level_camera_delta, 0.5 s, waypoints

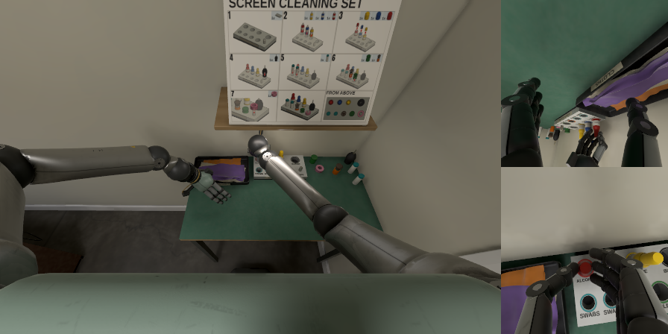R 47 689 585, 8 83 55, 100 -4 -8, 17, tips 0 -17 145, 23 16 146, 0 18 147, -23 15 146. L -148 690 389, 39 89 23, -52 1 85, 126, tips 0 75 145, 23 -74 147, 0 -74 147, -23 -74 147. Base. Head 0 54. Camera 783, 0 81 58, 100 0 0

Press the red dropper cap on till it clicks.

R500503500500500500502t500499500i500501500m500501500r500502500 L500500500500500500500t500500500i500500500m500501500r500500500 B500500500
